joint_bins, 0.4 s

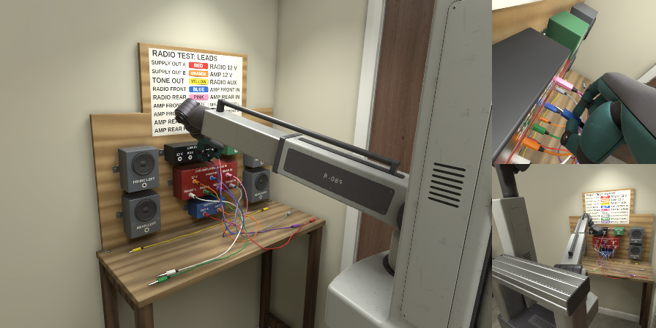R joints -22 102 252 -39 -97 100, 790 165 1141, 22 4 -98, 15 -99 0, 0, tips 19 38 104, 19 56 103, 7 32 69, -8 29 63, -17 31 56. Torso joints 679. Base. Camera -273 644 1419, 83 -50 -24, -51 -86 2

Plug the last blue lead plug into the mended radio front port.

129 128 131 128 128 128 0 128 126 130 128 130 130 128 128 128 128 128 128 128 128 128 128 128 128 128
